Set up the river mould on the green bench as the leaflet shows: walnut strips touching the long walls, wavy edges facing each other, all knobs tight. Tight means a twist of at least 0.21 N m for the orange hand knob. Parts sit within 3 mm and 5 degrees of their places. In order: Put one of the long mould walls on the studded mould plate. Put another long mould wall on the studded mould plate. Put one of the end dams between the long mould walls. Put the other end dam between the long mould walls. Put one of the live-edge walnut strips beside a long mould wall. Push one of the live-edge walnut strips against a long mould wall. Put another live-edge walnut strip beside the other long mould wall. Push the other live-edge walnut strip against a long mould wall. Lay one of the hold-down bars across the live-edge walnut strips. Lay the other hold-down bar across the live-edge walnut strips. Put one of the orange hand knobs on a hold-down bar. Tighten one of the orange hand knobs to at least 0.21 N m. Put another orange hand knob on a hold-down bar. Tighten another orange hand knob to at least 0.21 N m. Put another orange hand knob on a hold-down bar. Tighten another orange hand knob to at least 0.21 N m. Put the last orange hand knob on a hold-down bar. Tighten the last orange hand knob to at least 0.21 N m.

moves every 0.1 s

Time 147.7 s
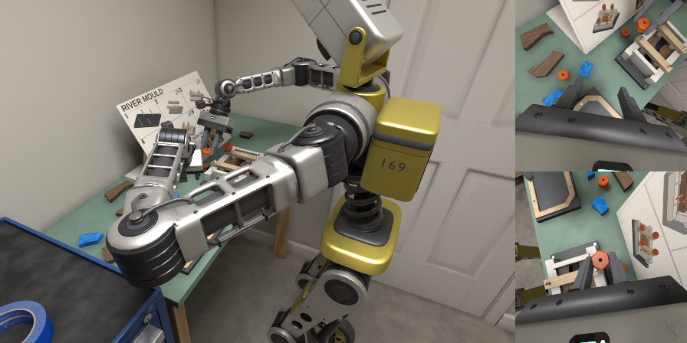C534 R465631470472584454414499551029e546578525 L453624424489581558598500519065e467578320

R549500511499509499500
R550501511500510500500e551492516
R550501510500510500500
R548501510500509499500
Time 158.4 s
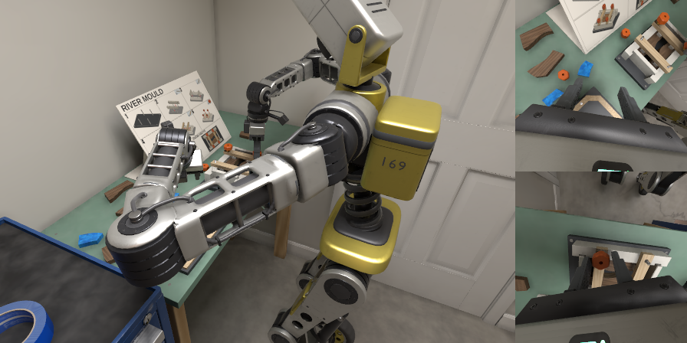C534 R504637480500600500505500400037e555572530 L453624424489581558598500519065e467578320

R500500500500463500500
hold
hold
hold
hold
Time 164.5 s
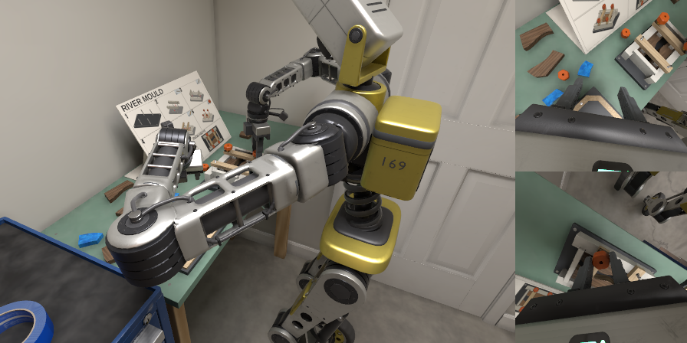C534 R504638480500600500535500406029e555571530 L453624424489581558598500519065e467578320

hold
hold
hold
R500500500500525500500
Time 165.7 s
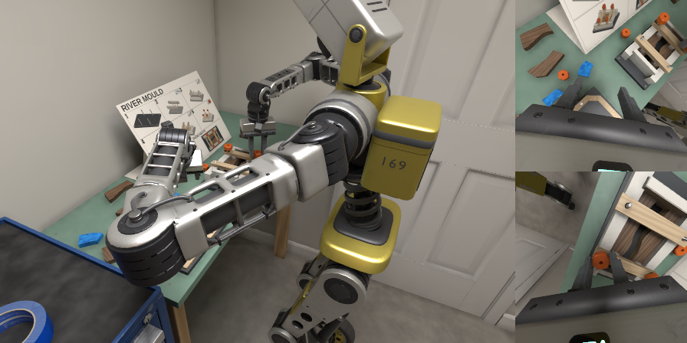C534 R504638480500600500401500487029e555574530 L453624424489581558598500519065e467578320

R500500500500559500500
R500500500500559500500
R499500500501559500500
R499500500501559500500
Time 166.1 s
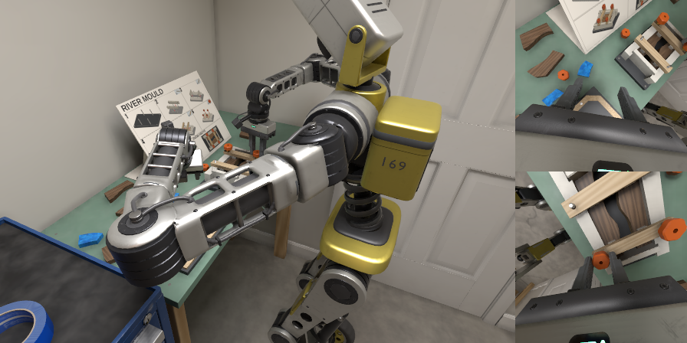C534 R504638480500600500428500569029e556576530 L453623424489581558598500519065e467578320

R499500500500559500500e500501500
R499500500500558501500
R499500500500558501500
R499500500501559500500
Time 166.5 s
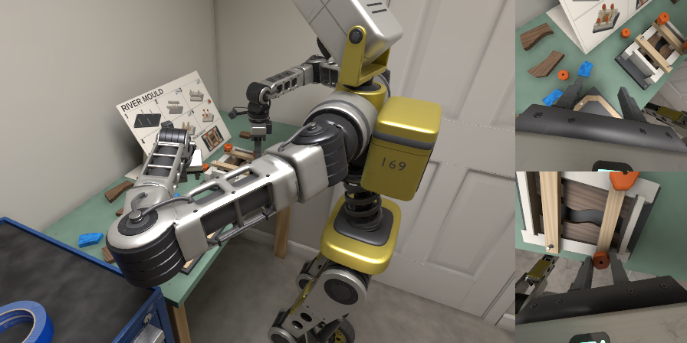C534 R504638480500600500508500600029e556577530 L453624424489581558598500519065e467578320

R499500500501559500500
R499500500501559501500
R499500500501559500500e500502500
R499500500501559500500
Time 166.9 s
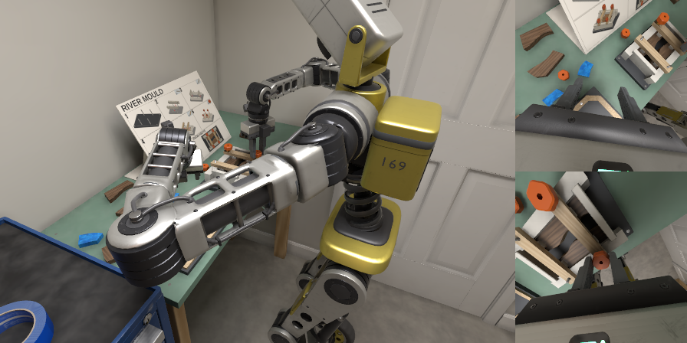C534 R504638480500600500583500555029e556580529 L453623424489581558598500519065e467578320

R499500500501558500500
R499500501500558500500
R499500501500555500500
R500500501500534500500e499500499
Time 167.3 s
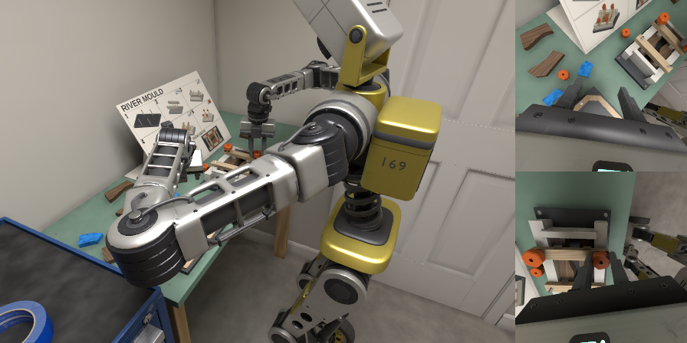C534 R504638480500600500597500477029e557582529 L453624424489581558598500519065e467578320

R500500501500512500510
R500500500500502500508
hold
R500500500
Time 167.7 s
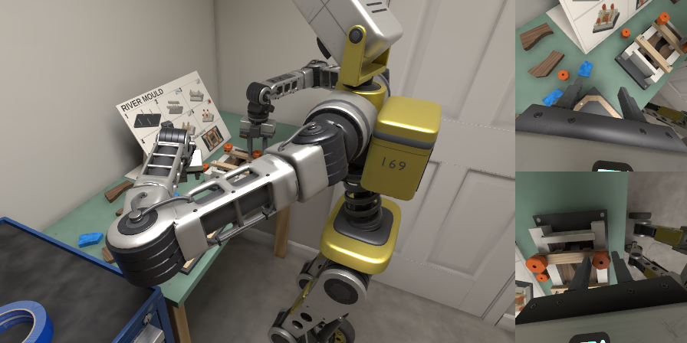C534 R504638480500600500596500473037e557581529 L453624424489581558598500519065e467578320

R500500500500496500500
R500500500500475500500
R500500500500453500500
R500500500500443500500
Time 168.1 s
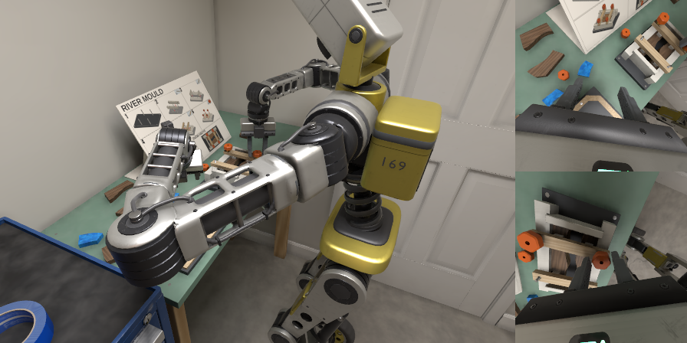C534 R504638480500600500598500520037e557581529 L453624424489581558598500519065e467578320

R500500500500441500500
R500500500500441500500e498494500
R500500500500442500500
R500500500500442500500
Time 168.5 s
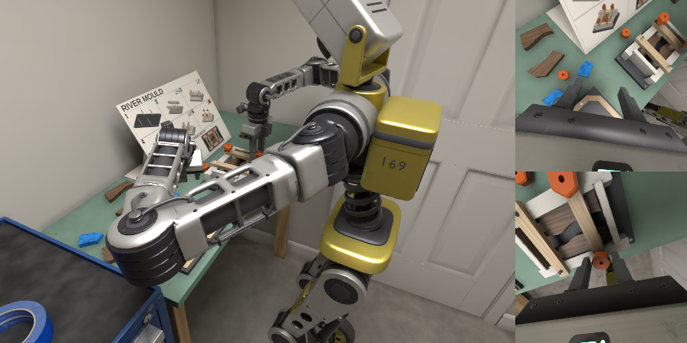C534 R504638480500600500546500589037e556579529 L453624424489581558598500519065e467578320

R500500500500441500500
R500500500500441500500e499492501
R500500500500441500500
R500500500500441500500
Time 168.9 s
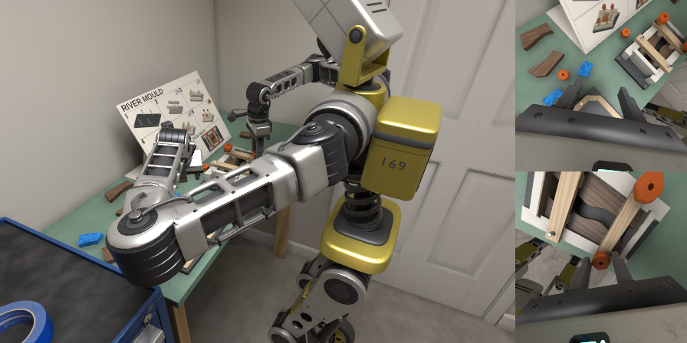C534 R504638480500600500459500591037e556576529 L453624424489581558598500519065e467578320

R500500500500442500500
R500500500500442500500
R500500500500441500500
R500500500500441500500
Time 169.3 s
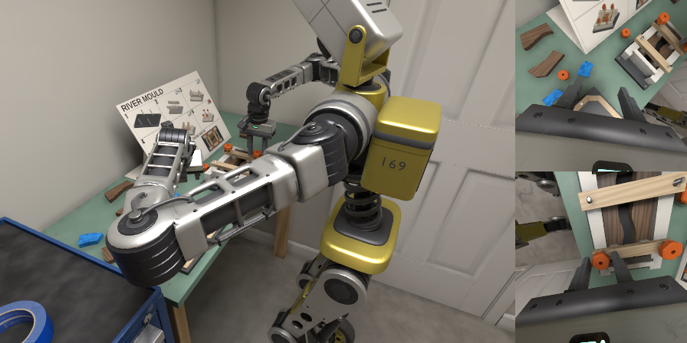C534 R504638480500600500403500525037e555575530 L453624424489581558598500519065e467578320

R500500500500442500500e500493501
R500500500500442499500
R500499500500441499500
R500500500500441500500
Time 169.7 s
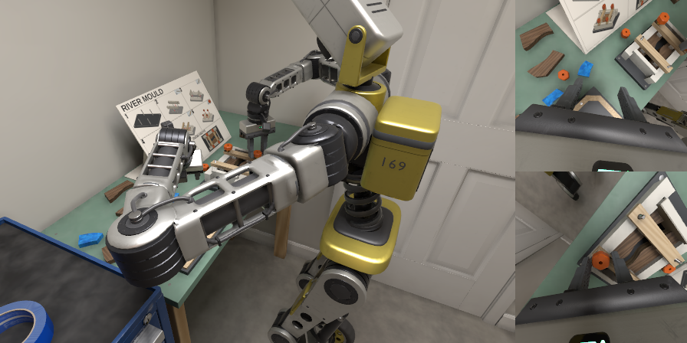C534 R504638480500600500420500440037e555573530 L452624424489581558598500519065e467578320

R500500500500441500500
R500500500500441500500
R500500500500442500500e499493500
R500500500500442500500
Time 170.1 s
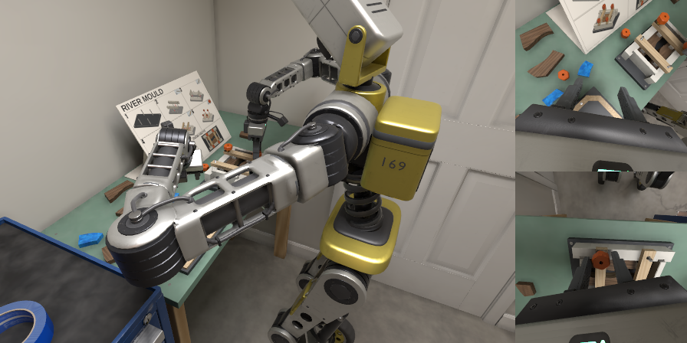C534 R504638480500600500496500400037e555572530 L453624424489581558598500519065e467578320

R500500500500445500462
R500500500500466499500
R500500500500488499500
hold
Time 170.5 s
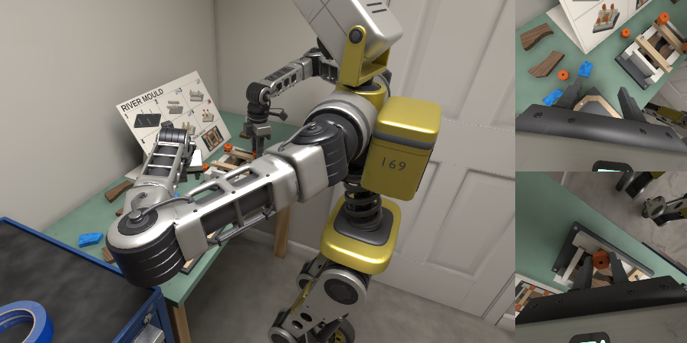C534 R504638480500600500537500407029e554571529 L453624424489581558598500519065e467578320

hold
R500500500500501500500
hold
hold
R500500500500525500500
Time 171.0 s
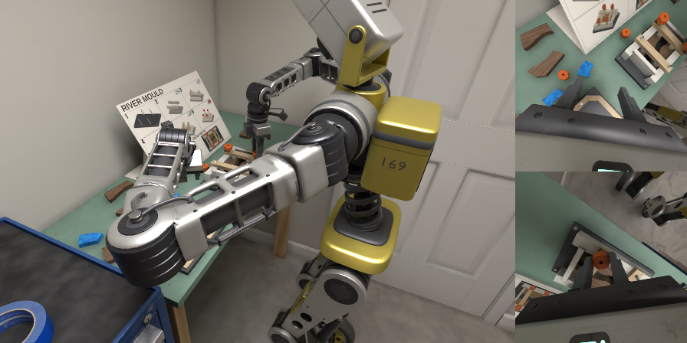C534 R504638480500600500537500407029e554571530 L453624424489581558598500519065e467578320

R500500500500550500500
R500500500500558500500
R500500500500558500500e500500500
R500500500500558500500
